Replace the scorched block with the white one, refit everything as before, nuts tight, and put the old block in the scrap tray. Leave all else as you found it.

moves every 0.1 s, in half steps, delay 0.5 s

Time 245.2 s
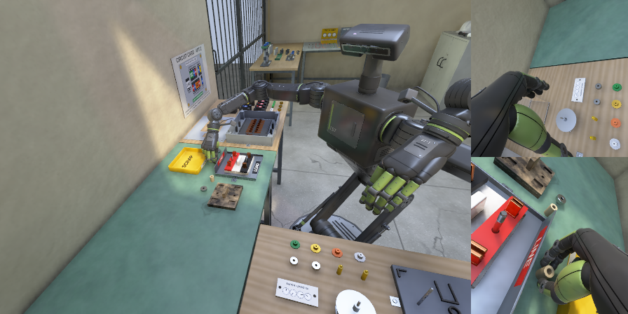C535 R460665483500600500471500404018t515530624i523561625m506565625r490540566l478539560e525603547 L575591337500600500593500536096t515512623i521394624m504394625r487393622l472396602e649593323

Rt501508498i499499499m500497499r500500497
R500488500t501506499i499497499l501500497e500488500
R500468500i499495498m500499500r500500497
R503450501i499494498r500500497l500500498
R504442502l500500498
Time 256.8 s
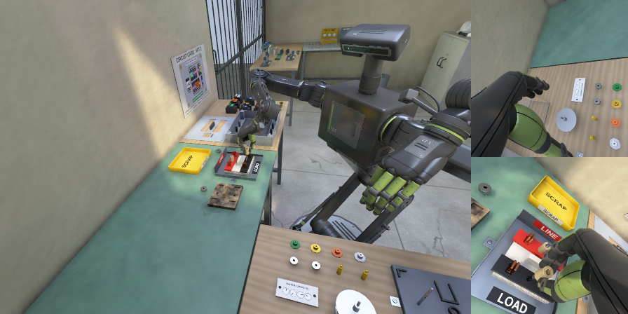C535 R501645469500600500404500529010t515532625i524558625m506557625r490542556l478542551e521586538 L575591336500600500593500536096t515512623i521394624m504394625r487393622l472396602e649593323

hold
R499500503
R499504506
R497504507499500503500
R499504506
R500506504
R502508503
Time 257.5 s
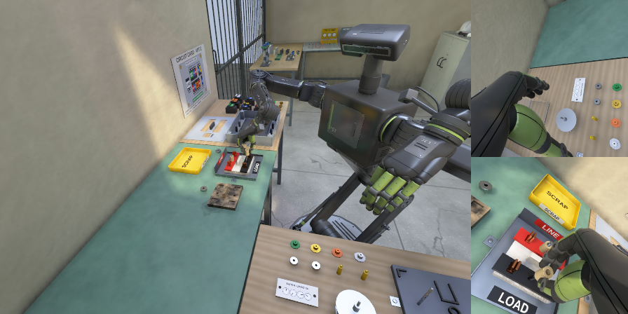C535 R501646469500600500404500529011t515532625i524558625m506557625r490543556l478542551e521586538 L575591337500600500593500536096t515512623i521394624m504394625r487393622l472396602e649593323

R501508502
R501510502498500501500
R501510502
R501508502
R501508502
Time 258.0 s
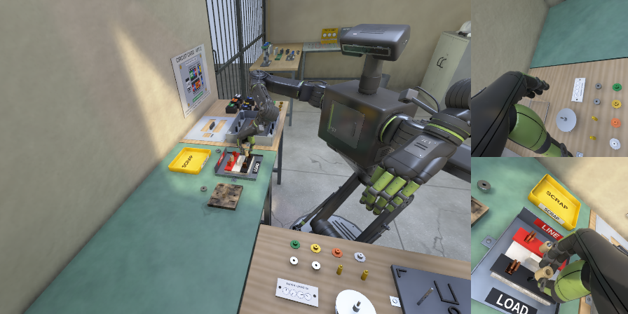C535 R500648470499600499404499529011t515532625i524558625m506557625r490543556l478542551e521587539 L575591337500600500593500536096t515512623i521394624m504394625r487393622l472396602e649593323

R501508502
R501508502
R501508502
R501508502
R501508502
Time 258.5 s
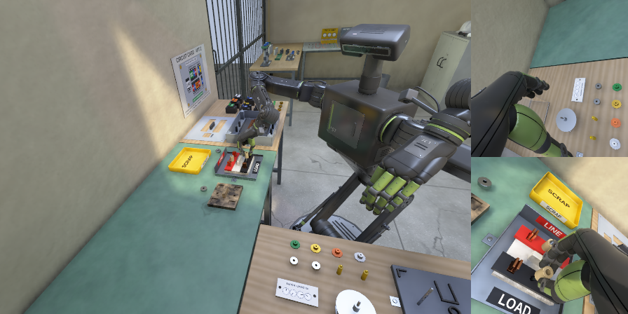C535 R501651470499600499404499529011t515532625i524558625m506557625r490543556l478542551e521589539 L575591337500600500593500536096t515512623i521394624m504394625r487393622l472396602e649593323

R501508502
R501510502i498493498m500497499
R501510502e499498494
R502508503
R501506502
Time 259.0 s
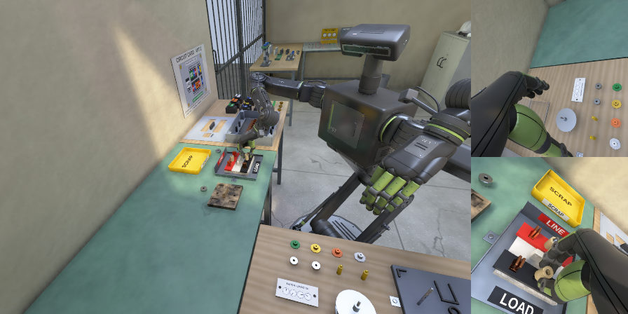C535 R501653470499600499404499528011t515532625i524558625m506557625r490543556l478542551e520590538 L575591337500600500593500536096t515512623i521394624m504394625r487393622l472396602e649593323

R501508502
R501510502
R501508502
R501504502
Rt501512497i498493497m500496499
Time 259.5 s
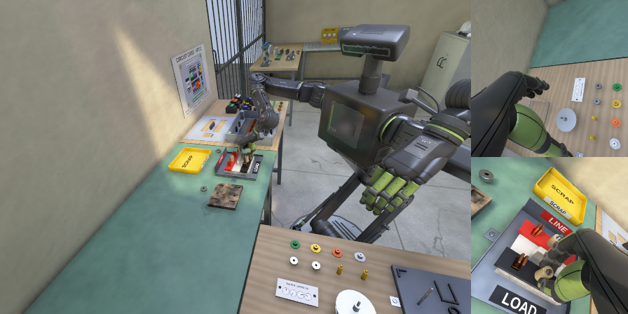C535 R501656470498600499404499529011t515532625i524558626m506557626r490543556l478542551e520591538 L575591336500600500593500536096t515512623i521394624m504394625r487393622l472396602e649594323

Rt501513497i498492497
Rt502514496m500495498
Rt501511497i499494498m500496498
Rt500504499i500498499m500499499
R499500503t500499500i500501500m500501500
R499498503t500497500i500503500m500503500
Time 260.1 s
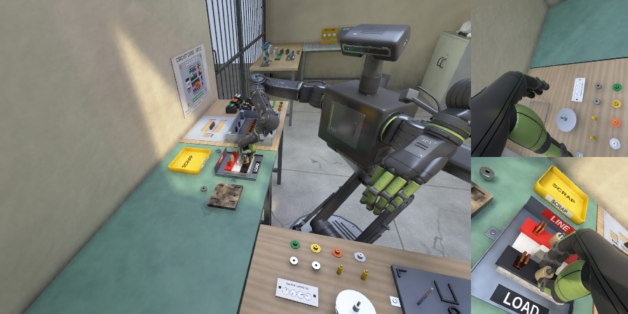C535 R501658470498600499404499529011t514532625i524558625m506557626r490543556l478542551e520592537 L575591337500600500593500536096t515512623i521394624m504394625r487393622l472396602e649593323

R501496502t500495500i500505500m500505500
R501484502t501487500i500515500m500517500r500498503l500499504
R501468502t501490500m500515500r500497504l500499503
R502456503t501494500i500509500m500510500r500498506l501498506
R497452507500494500500t500500499m500502500r500499503l500499503
R475456525502464499500r500500502l500500503
R454464547502434499500t500501500r500500502l500500502e572500606
R443480561500424500500e586514609
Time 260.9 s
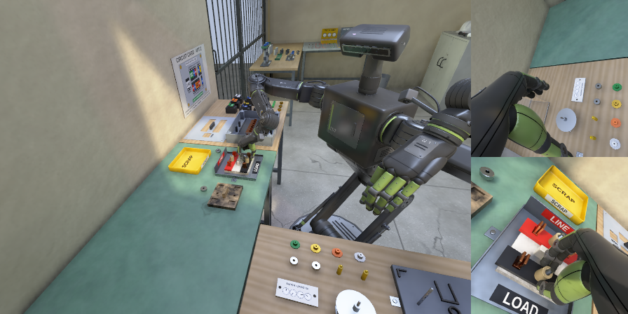C535 R501657470499600499404499529019t514528625i524562625m506561625r490543556l478542551e520591538 L575591337500600500593500536096t515512623i521394624m504394625r487393622l472396602e649594323

R440494563501426502500r500500502e580522587
R441504560501432502500r500500502l501500501e564524562
R446508554499436503500r500500502
R449510550501440502500r500500502l500500501
R451514549501442502500
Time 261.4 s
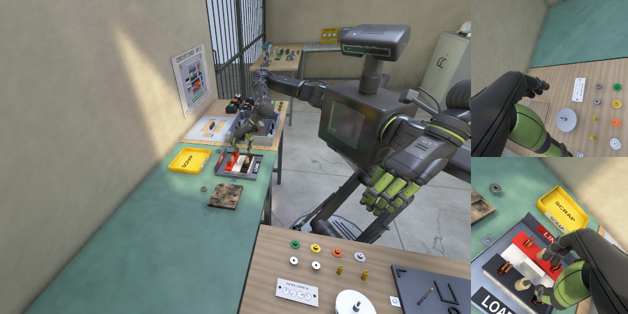C535 R497646473500600499401500510038t515521624i524573626m506573625r490540562l478540557e529588551 L575592336500600500593500536096t515512623i521394624m504394625r487393622l472396602e649593323

R451514547501444502500
R453516546501444502500
R455522544501442502500
R456528543503442501500
R460530541503438501500e451520459
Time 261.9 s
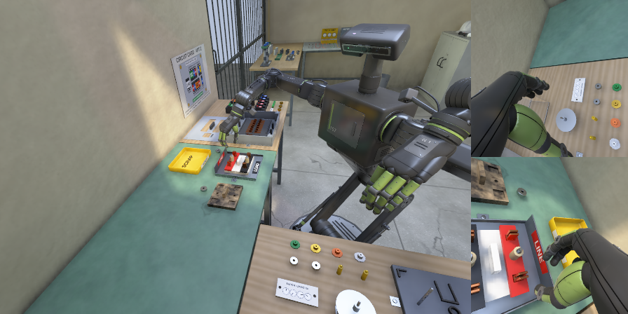C535 R480647489501600500418501443038t515521625i524573626m506573625r490540565l479540559e544594566 L575591337500600500593500536096t515512623i521394624m504394625r487393622l472396602e649593323

R468536532500428500500
R480538522500428500500
R489520509499456503500
R498504504
hold
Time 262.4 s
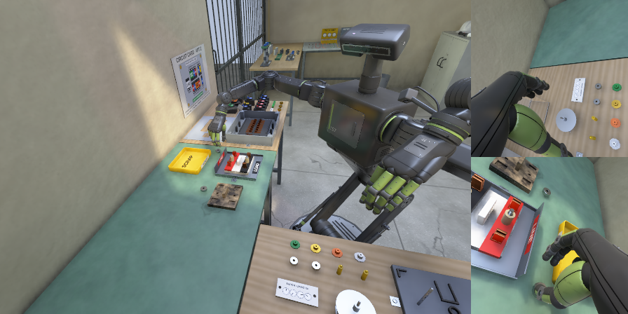C535 R468652501501600500454500411038t515521625i524573626m506573625r490540566l478540559e538595562 L575591337500600500593500536096t515512623i521394624m504394625r487393622l472396602e649593323

hold
R501500502500500500500
R500504500
R502508499
R503508501
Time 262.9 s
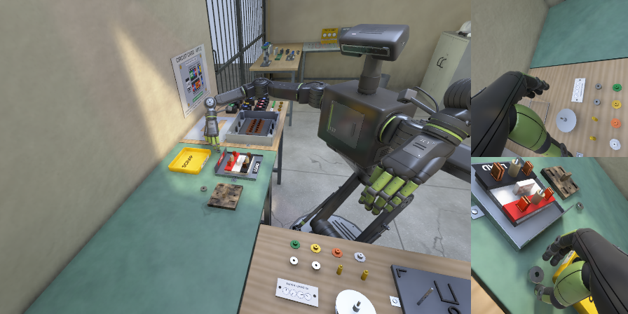C535 R461659506500600499504499400038t515521625i524573626m506573625r490540566l478540559e528601550 L575591337500600500593500536096t515512623i521394624m504394625r487393622l472396602e649593323

R503508501
R503508501
R503508501
R503508501
R502508499
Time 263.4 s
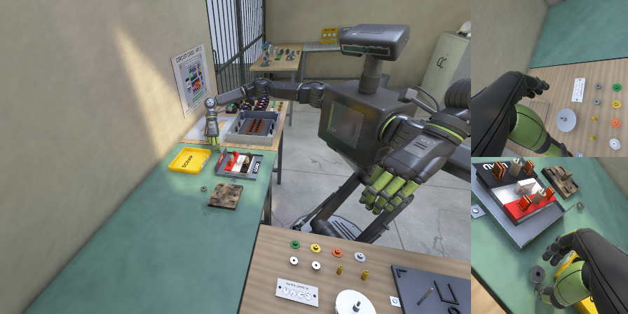C535 R461660506500600500504500400038t515521625i524573626m506573625r490540566l478540559e527601550 L575591337500600500593500536096t515512623i521394624m504394625r487393622l472396602e649593323

R502508499
R501508502
R501506502
R503506501
R503508501
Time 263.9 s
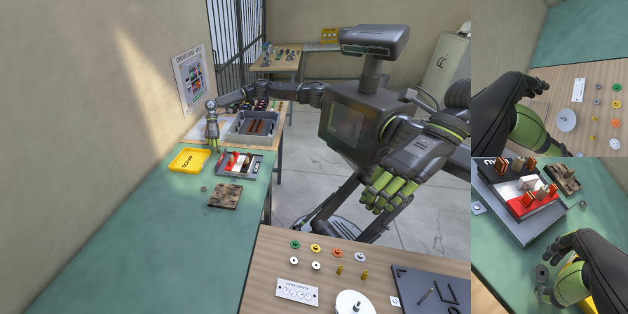C535 R462663506500600500504500400038t515521625i524573626m506573625r490540566l478540559e527602550 L575591337500600500593500536096t515512623i521394624m504394625r487393622l472396602e649593323

R503510501
R503508501
R503508501
R503498501
hold
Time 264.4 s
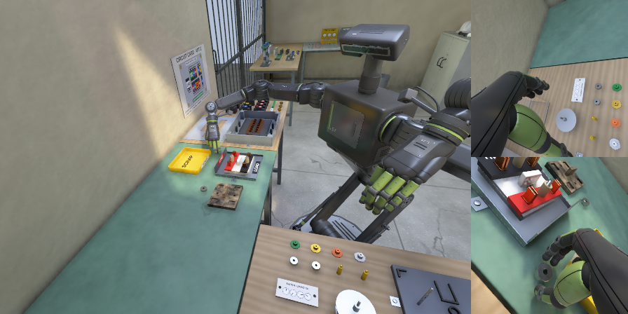C535 R462666506500600500504500400038t515521625i524573626m506573625r490540566l478540559e527603550 L575591337500600500593500536096t515512623i521394624m504394625r487393622l472396602e649593323

hold
hold
hold
hold
Rt500506500i500495500m500495500
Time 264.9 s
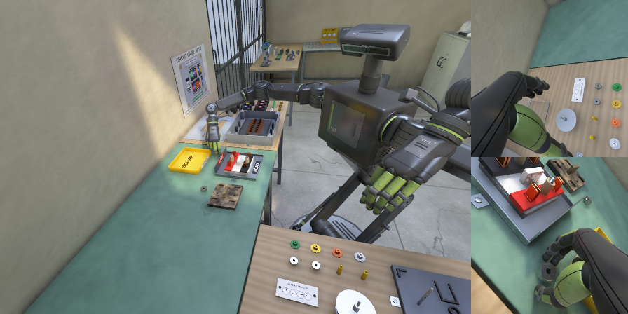C535 R462668506500600500504500400038t515521625i524573625m506573625r490540566l478540559e527604549 L575591337500600500593500536096t515512623i521394624m504394625r487393622l472396602e649593323

R500498500
Ri500494500m500495500
Rt500505500i500494500m500494500
Rt500505500i500494500m500494500
Rt500501500i499497500m500494500
Rt500505498i499498499m500499499
Rt501511497i499496499m500497498r500500498l501500498
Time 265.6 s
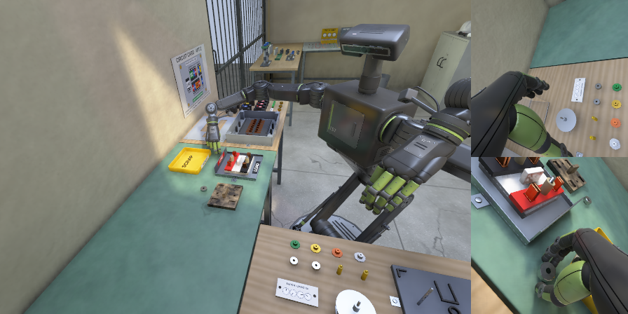C535 R462667506500600500504500400029t515525625i524569626m506569626r490540566l478540559e527604549 L575591337500600500593500536096t515512623i521394624m504394625r487393622l472396602e649593323

Rt501517495i499494498m500495497r500500497
Ri499493498l501501497
R503496501i499492498m500493497r500500497
R503484501r500500497l501500498
R501470502l500500498
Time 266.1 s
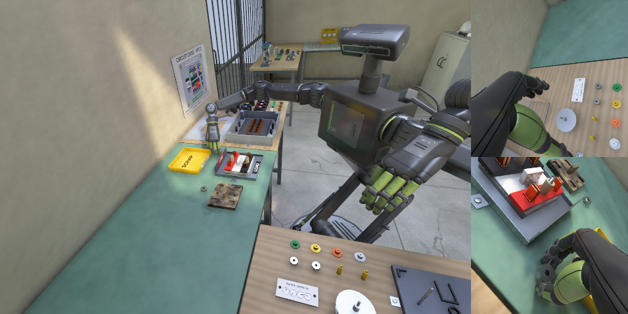C535 R462667506500600500504500400025t515526625i524565626m506565626r490540566l478540559e527604549 L575591337500600500593500536096t515512623i521394624m504394625r487393622l472396602e649593323

R501460502r500500497l500500498
R503454498500494500500
R508450490502466499500r500501497l500501498
R515450479502436499500
R521454466500422500500e457482435
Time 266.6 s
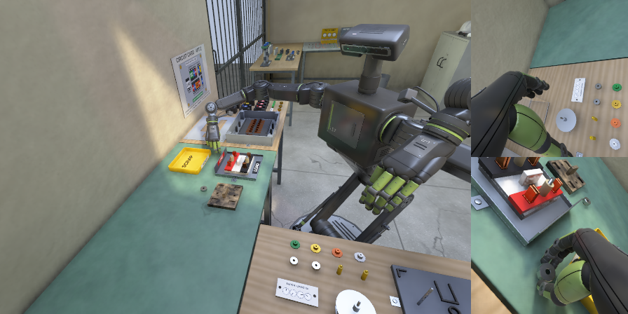C535 R462666506500600500504500400023t515528624i524565626m507565625r490540561l479540556e527604550 L575591337500600500593500536096t515512623i521394624m504394625r487393622l472396602e649593323

R526462458500418500500r500501498l500501498e461484430
R530470453500418500500e464486430
R533476454500418500500e472486435
R532476452500418500500t502514497r499501499
R533480451502418499500
